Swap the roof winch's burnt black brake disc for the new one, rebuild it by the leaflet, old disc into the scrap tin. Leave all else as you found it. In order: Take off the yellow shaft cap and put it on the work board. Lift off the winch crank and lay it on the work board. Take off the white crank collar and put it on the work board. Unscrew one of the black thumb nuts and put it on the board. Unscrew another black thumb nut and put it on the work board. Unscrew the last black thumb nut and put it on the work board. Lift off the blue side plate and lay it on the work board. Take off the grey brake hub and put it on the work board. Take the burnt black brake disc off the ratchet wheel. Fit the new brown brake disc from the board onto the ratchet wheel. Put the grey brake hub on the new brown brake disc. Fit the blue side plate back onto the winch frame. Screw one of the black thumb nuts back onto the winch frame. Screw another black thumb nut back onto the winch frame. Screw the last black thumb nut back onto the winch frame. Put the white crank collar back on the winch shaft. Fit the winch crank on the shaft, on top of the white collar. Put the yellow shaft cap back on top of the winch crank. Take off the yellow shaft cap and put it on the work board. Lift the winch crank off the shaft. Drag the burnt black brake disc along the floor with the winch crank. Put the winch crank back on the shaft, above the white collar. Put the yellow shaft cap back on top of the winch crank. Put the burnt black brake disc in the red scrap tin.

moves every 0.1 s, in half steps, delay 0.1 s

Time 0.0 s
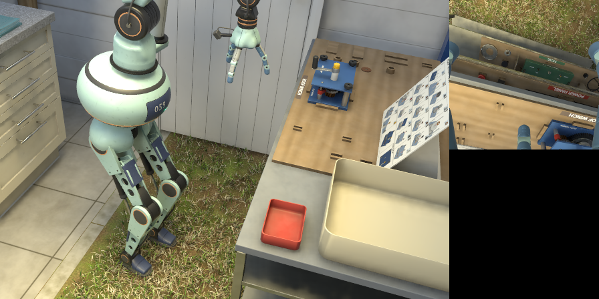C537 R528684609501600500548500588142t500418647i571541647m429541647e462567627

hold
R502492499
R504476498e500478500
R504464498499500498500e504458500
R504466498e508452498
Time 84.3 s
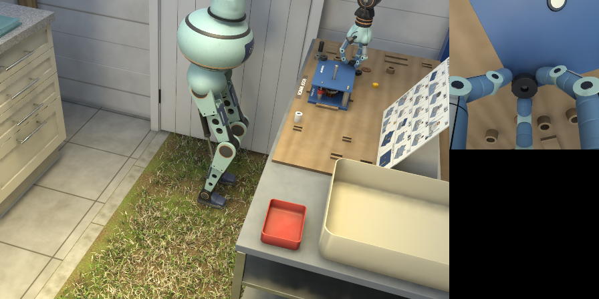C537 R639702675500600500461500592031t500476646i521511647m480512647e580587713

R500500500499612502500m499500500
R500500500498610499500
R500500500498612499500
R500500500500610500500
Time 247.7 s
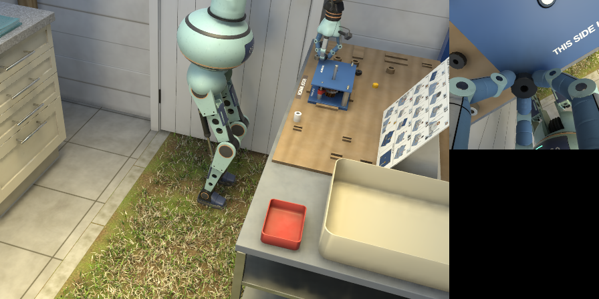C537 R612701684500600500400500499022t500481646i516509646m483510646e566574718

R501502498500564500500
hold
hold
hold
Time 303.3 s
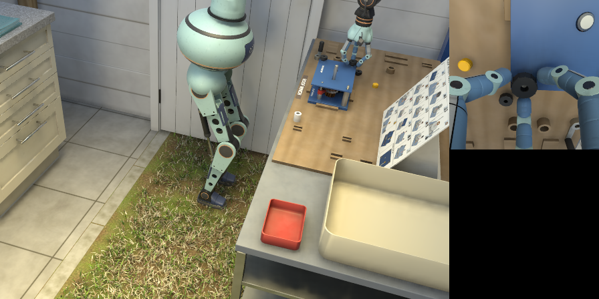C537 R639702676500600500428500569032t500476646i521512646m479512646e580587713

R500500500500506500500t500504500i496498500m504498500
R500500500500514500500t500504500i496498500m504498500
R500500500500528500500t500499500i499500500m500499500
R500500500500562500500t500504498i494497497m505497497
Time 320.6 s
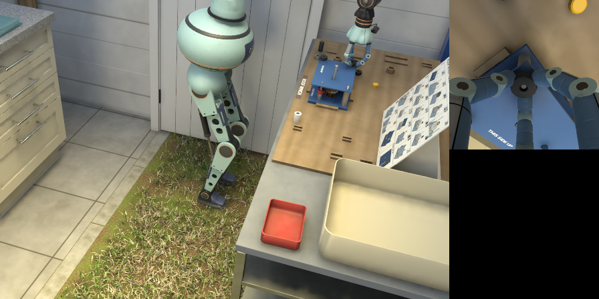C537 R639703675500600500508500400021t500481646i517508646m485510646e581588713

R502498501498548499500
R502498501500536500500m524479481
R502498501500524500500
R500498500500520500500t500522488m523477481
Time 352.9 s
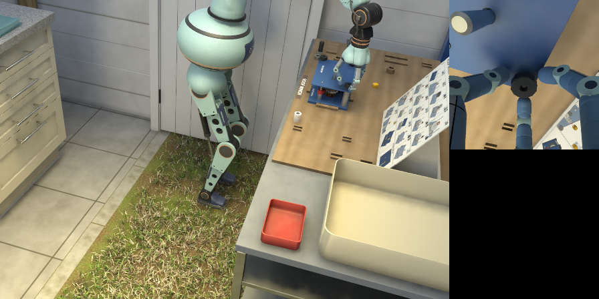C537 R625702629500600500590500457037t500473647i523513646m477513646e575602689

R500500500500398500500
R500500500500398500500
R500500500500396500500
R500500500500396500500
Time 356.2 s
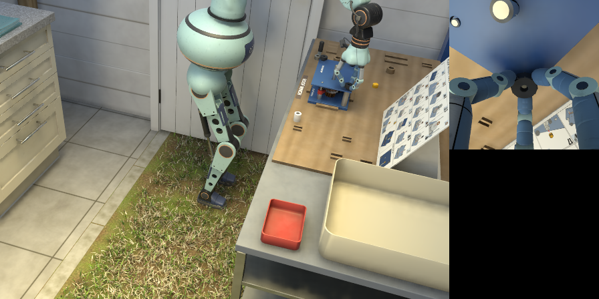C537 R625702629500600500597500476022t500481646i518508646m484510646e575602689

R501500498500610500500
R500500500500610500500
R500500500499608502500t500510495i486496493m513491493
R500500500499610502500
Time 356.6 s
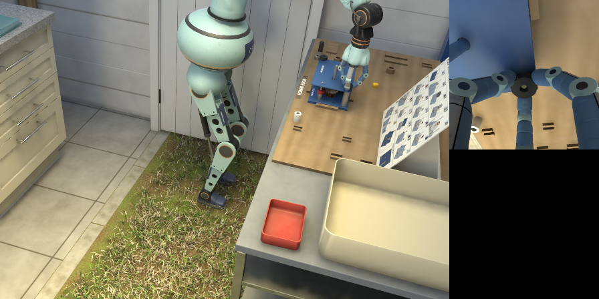C537 R625702629500600500548500412022t500481646i517508646m484510646e575602689

R500500500497610500500
R498500499498610499500i487496494m512492493
R498500499500608500500
R500500500500610500500
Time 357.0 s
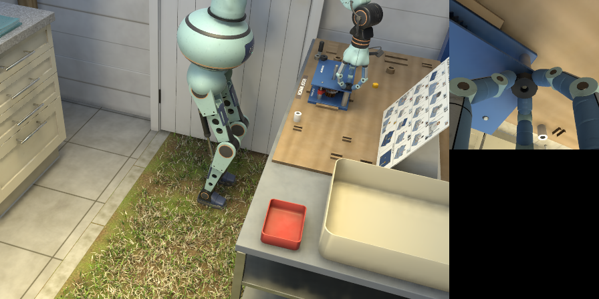C537 R625702629500600500468500405022t500482646i517508646m484510646e575602689

R500500500499608502500
R500500500499608502500
R500500500500610500500
R497500500500610500500i486496494m513491493
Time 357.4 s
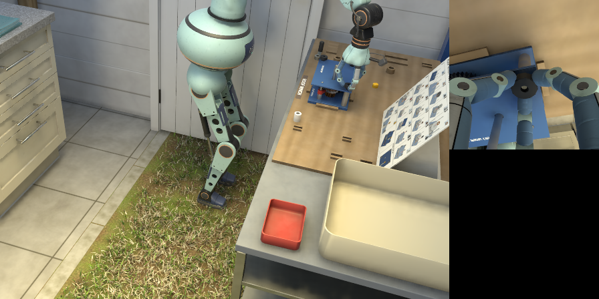C537 R625702628500600500409500459022t500482646i517509646m484511646e575602689

R499500502499608502500
R499500502499610502500
R499500502499602502500
R499500502500564500500
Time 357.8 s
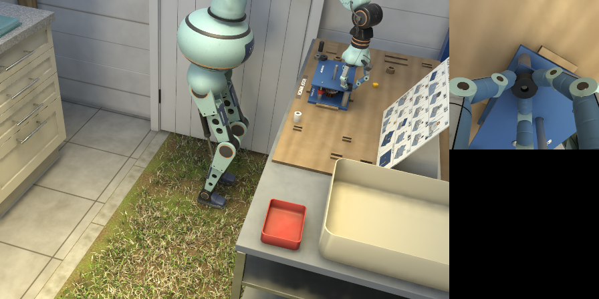C537 R625702628500600500408500539022t500482646i517509646m484510646e575602689

R500500503500522500500
R500498503500504500500
hold
Ri486497494m514492493
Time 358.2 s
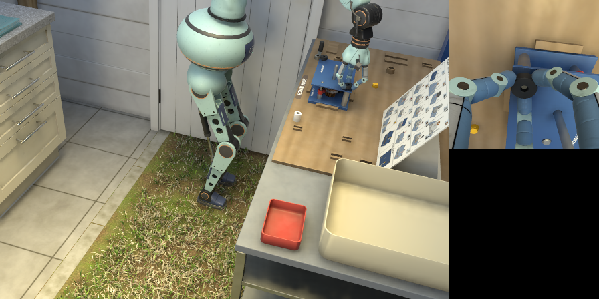C537 R625702628500600500423500564022t500482646i517509646m484510646e575602689

Rt500507497i490497496m511494495
R500500500500498500500t500503499i496499499m504498499
R500500500500496500500t500499500i501500500m499500500
R499500502500492500500t500497500i503502500m497501500
R499500502500480500500t500495500i504503500m496502500
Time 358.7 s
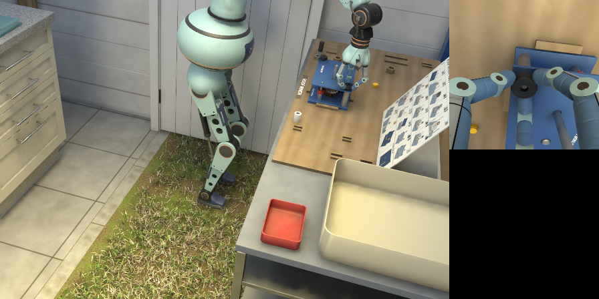C537 R625702628500600500422500563025t500480646i518509646m482511647e575602689

R500500500500446500500t500494500i505504500m495503500
R502500501500412500500t500495500i503503500m496502500
R502500501500394500500
R501500498501390498500t500499500
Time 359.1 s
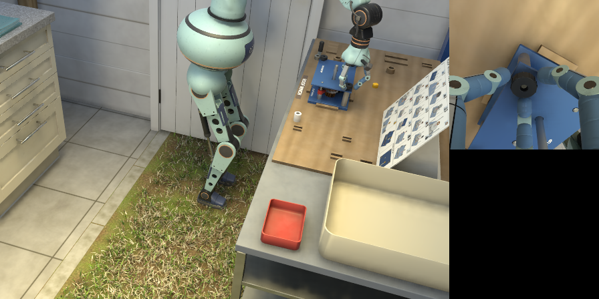C537 R625702629500600500402500520036t500474646i522513646m478513647e575602689

R500500497501392498500
R498500499500394500500
R499500502500392500500
R502500501502392501500
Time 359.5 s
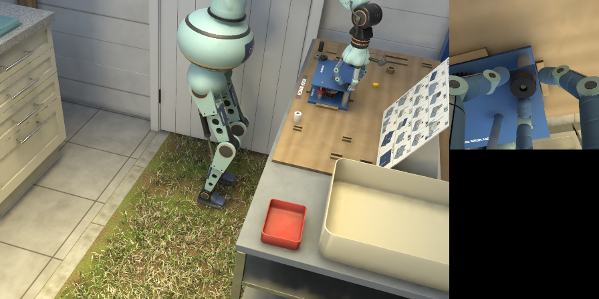C537 R625702628500600500418500443037t500473646i523513646m477513647e575602689

R500500500502392501500
R500500500501394498500
R500500500501390498500
R500500500500392500500
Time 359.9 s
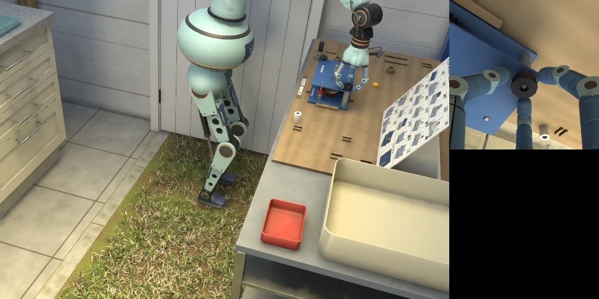C537 R625702629500600500485500401037t500473646i523513646m477513647e575602689

R500500500500392500500
R500500500501394498500
R500500500503392500500
R500500500502392501500
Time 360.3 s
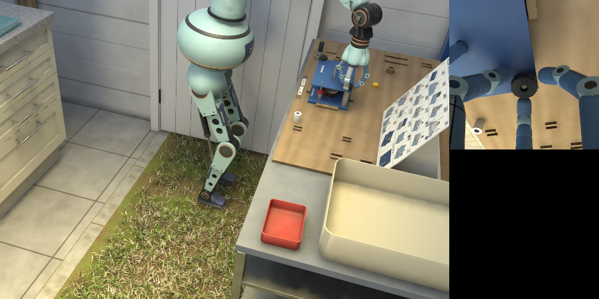C537 R625702629500600500562500422037t500473646i523513646m477513647e575602689

R500500500500394500500
R500500500500392500500
R500500500500390500500
R500500500501390498500
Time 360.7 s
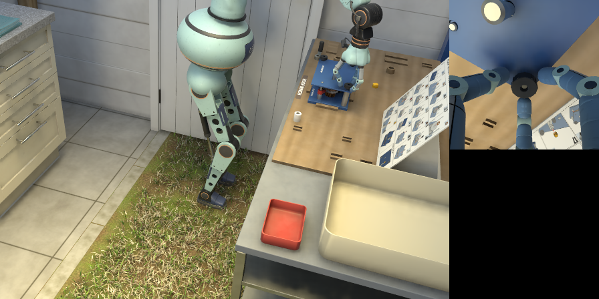C537 R625702629500600500600500490037t500473646i523513646m477513647e575602689

R500500500501392498500
R500500500500394500500
R500500500500392500500
R500500500500398500500
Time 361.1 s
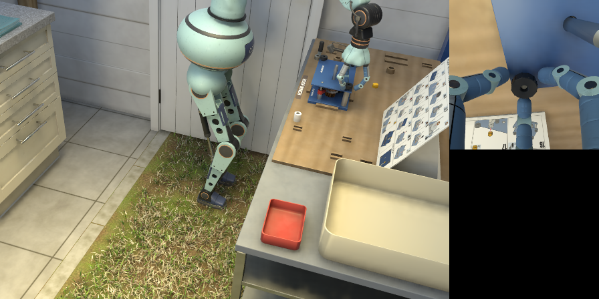C537 R625702629500600500575500566037t500473646i523513646m477513647e575602689

R500500500500438500500
R500500500500476500500
hold
hold
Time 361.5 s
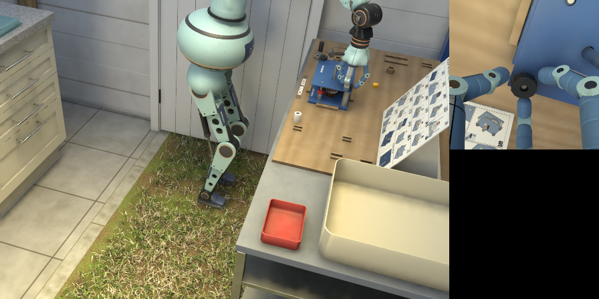C537 R625702629500600500545500589037t500473646i523513646m477513647e575602689

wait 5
Rt500504500i497498500m504497500
R500500500500502500500
R500500500500504500500t500504500i497498500m504497500
R500500500500504500500t500504500i497498500m504498500
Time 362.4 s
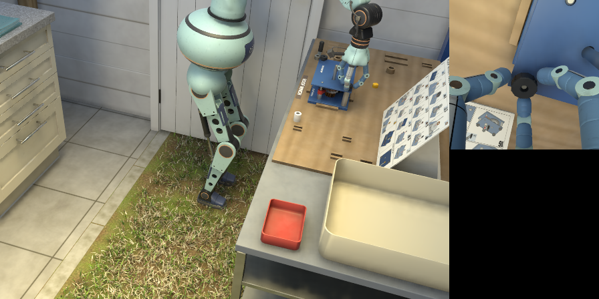C537 R625702629500600500546500589032t500476646i521512646m479512647e575602689

R500500500500510500500t500504500i497498500m504498500
R500500500500522500500t500504500i497498500m505498500
R500500500500550500500t500499500i496498500m500500499
R500502500500578500500t500504498i495498498m506496497
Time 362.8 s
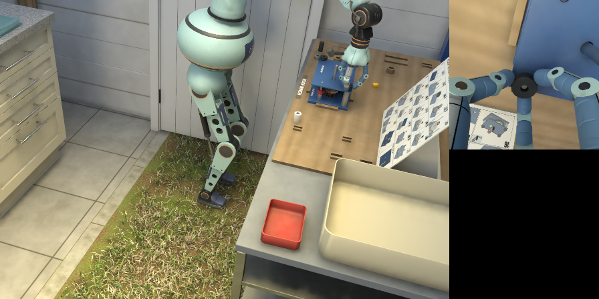C537 R625702628500600500554500584025t500479647i518510646m483511647e575602689

R500502500500592500500t500513494i484492491m516489490
R500500500500596500500t500521490i475487484m526484483
R500500500500596500500t500522488i473486481m528482480
R501498498499596502500i473487482
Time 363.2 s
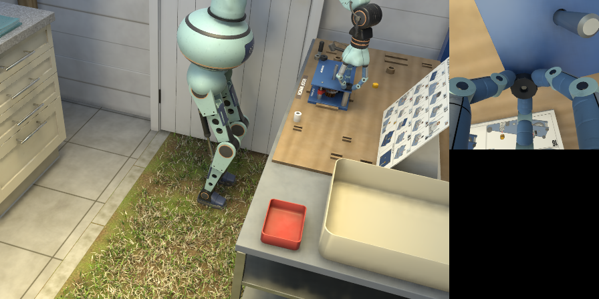C537 R625702629500600500593500536021t500481646i517508645m484511646e575602689

R500498500499594502500
R500498500500594500500
R500498500500596500500i472489482
R500498500500592500500
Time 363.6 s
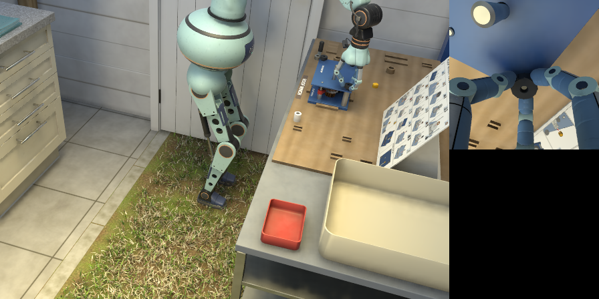C537 R625703629500600500594500466021t500482645i517507645m485511646e575602689

R500498500500576500500
R500498500500562500500
R500498500500552500500t500518491i474491485m523482484
R500498500500550500500t500514493i479495489m518485488
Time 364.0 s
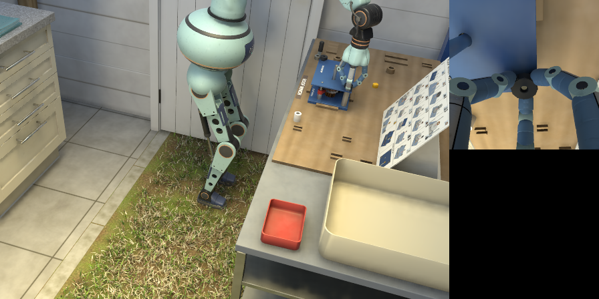C537 R625703629500600500559500419021t500482645i517507645m485511646e575602689

R500498500500552500500
R498498499499550502500
R498498499499550502500m520486487
R498498499498550499500t500515492i478493488m521485486
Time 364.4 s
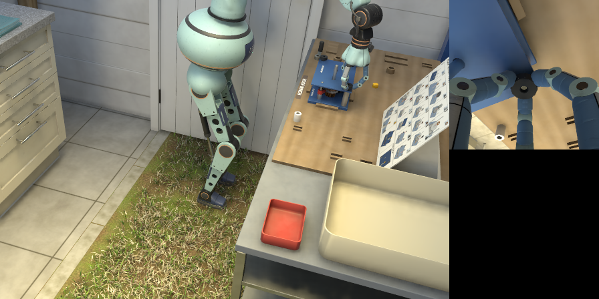C537 R625703629500600500525500403021t500482646i517508645m484510646e575602689

R498498499498550499500t500518491i476491486m524484484
R498498499500550500500t500516492i478493488m521485486
R500498500500552500500t500518491i475492486m524484484
R498498499500552500500t500520490i473491484m526482482
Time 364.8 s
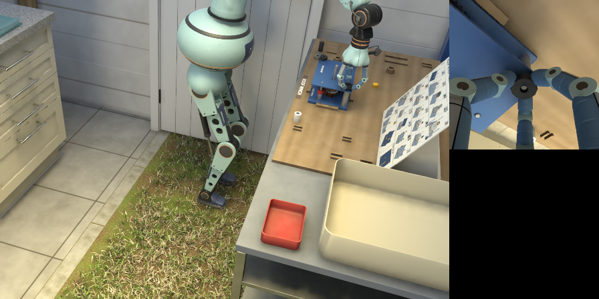C537 R625703629500600500487500401021t500482646i517508645m485511646e575602689

R498498499500550500500t500518490i474492485m525483482
R498498499500550500500t500515492i478494488m521485486
R500498500500550500500t500518491i475493486m523483484
R500498500499552502500t500520489i472492484m525481481
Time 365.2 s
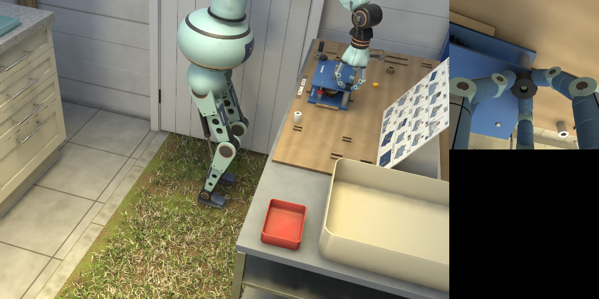C537 R625703628500600500451500413021t500482645i517507645m485511646e575602689

R500498500499552502500t500521489i471491483m527480480
R498498499500552500500
R498498499500550500500i471492483m526480480
R498498499500548500500i470493483
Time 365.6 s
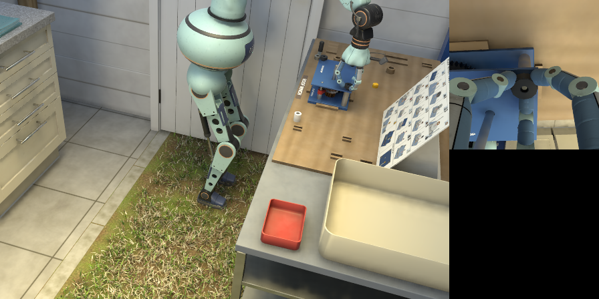C537 R625703629500600500424500435021t500482645i517507645m485512646e575602689

R500498500500538500500
R500498500500526500500i469494482m524478480
R498498499500518500500
R500500500500494500500i468496483m524476480
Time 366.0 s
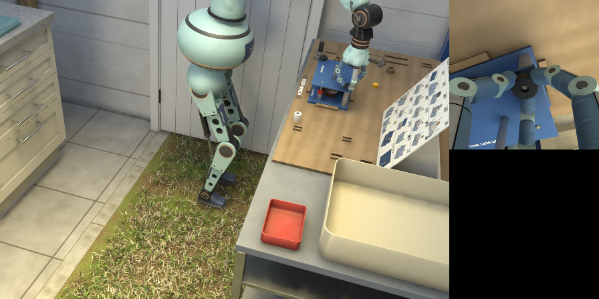C537 R625703629500600500408500462021t500483645i518506645m487513646e575602689

hold
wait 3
Rt500511495i481496492m515487491
Rt500501500i498500500m502498500
Rt500498500i501501500m498501500
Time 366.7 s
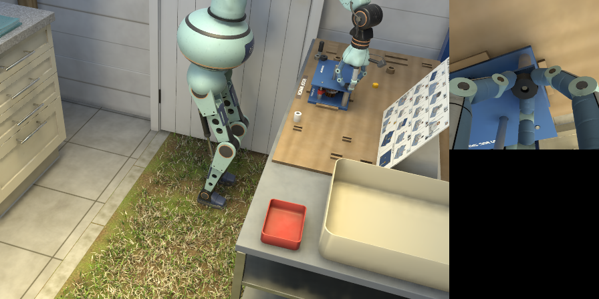C537 R625703629500600500409500459021t500482645i518507646m486512646e575602688

Rt500496500i503502500m497501500
Rt500494499i504504499m493502499
Rt500493500i505506500m492501500
Rt500495501i503505501m494500500
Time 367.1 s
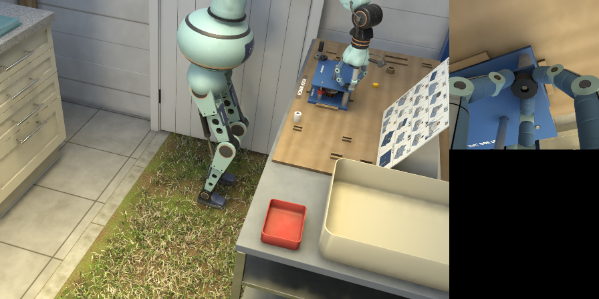C537 R625703629500600500409500459029t500478646i521508646m483514646e575602689

hold
hold
hold
R500480500
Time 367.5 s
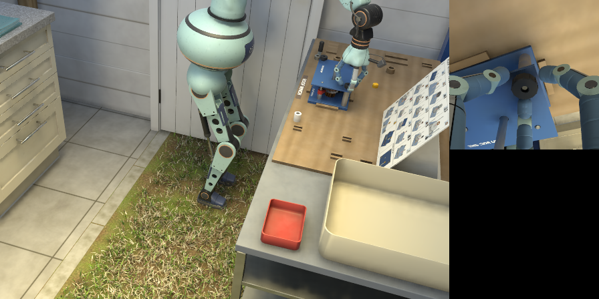C537 R625703629500600500409500459038t500473647i524513647m477514646e575602688

R497460498500498500500
R482452491500490500500
R465460480500480500500
R440480463500470500500
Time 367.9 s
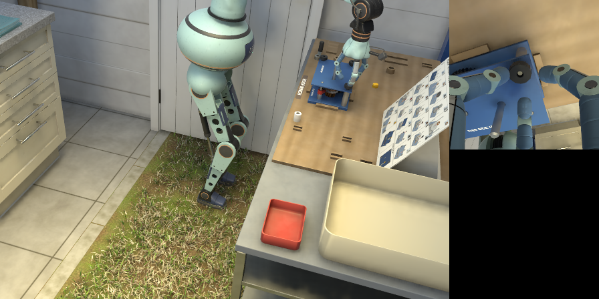C537 R623695627500600500411500455038t500473647i524513647m477514646e573599690

R418504452500462500500
R409520447500456500500
R409526447500456500500
R411532449500456500500
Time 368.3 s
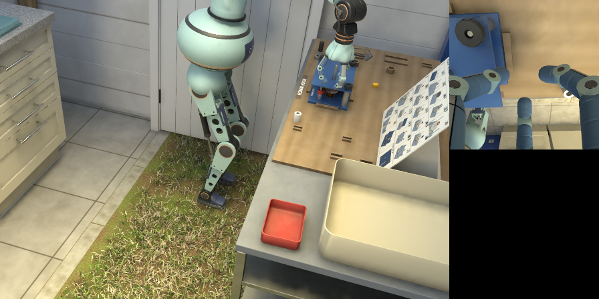C537 R605696617500600500428500431038t500473647i524513647m477514646e565597685

R412538450500456500500
R418538452500458500500
R426532455500462500500
R445526467499472502500
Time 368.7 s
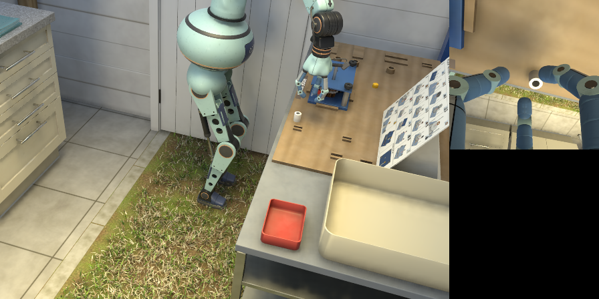C537 R587704606500600501453501412038t500473647i524513647m477514646e557600678

R462518478499482502500
R480508490500490500500
hold
hold
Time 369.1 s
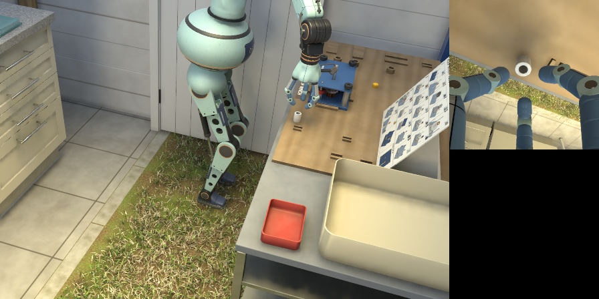C537 R580707602500600500464501407038t500473647i524513647m477514646e553603674

hold
hold
R500518500
R500538500
R497552500
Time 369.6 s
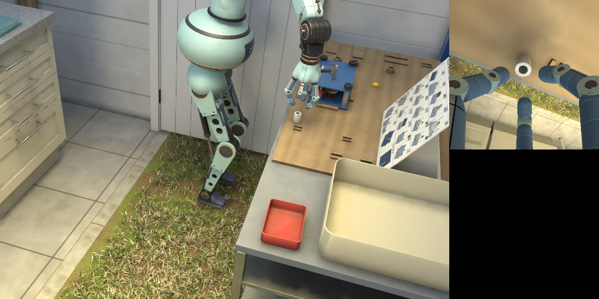C537 R580708602500600500464500407038t500473647i524513647m477514646e554604673

R497552500
R499542502
R500528500497500500500
R500514500
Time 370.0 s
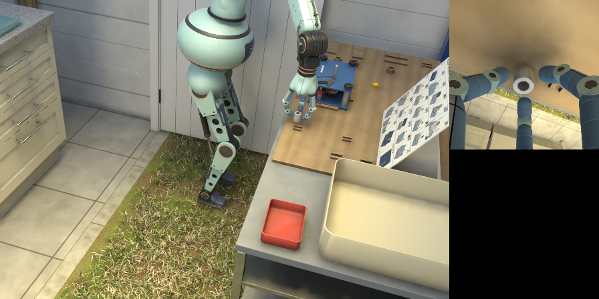C537 R579718602500600501464501407038t500473647i524513647m477514646e555609671

hold
hold
Rt500505500i495498500m503497500
hold
Rt500505500i495498500m504497500
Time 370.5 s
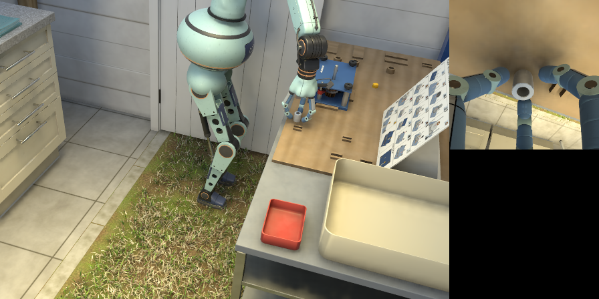C537 R579720602500600499464499407037t500474647i523513647m477514646e555610671

Rt500505500i495497500m504498500
Rt500505500i495497500m504498500
Rt500505500i495497500m504498500
Rt500505500i495497500m504498500
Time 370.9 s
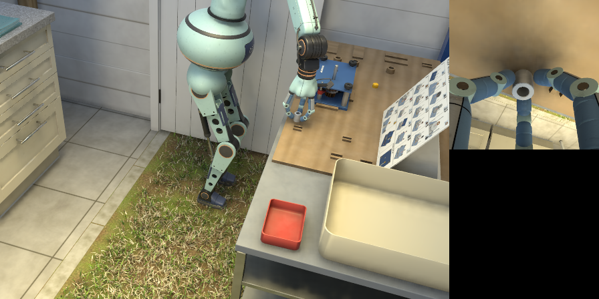C537 R579720602500600499464499407026t500480647i518510647m481511646e555610671

Rt500501500i495497500m502499500
Rt500505498i493496496m507496497
Rt500511494i486492491m514492492
Rt500516492i481489487m520489488
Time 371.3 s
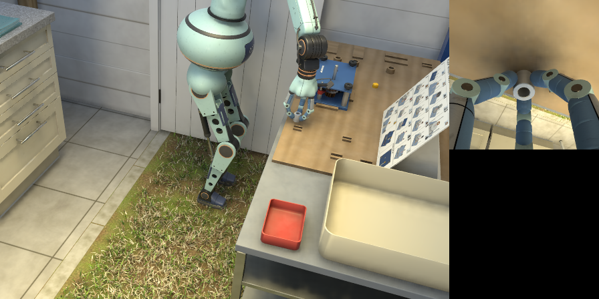C537 R579720602500600499464499407019t500483647i514508647m483509647e555610671

Rt500515492i482490489
Rt500514493m518490489
Rm518489489
hold
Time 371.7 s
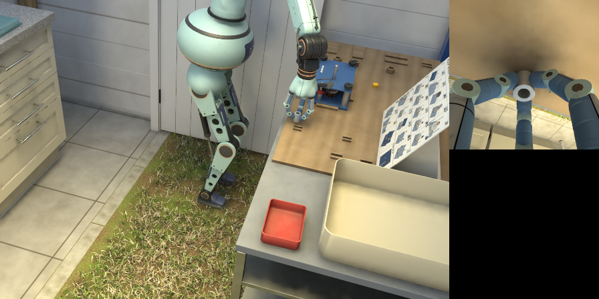C537 R579720602500600499464499407017t500485646i513507646m484509646e555610671

R500496500
R500480500
R500458500
R504432505500492500500
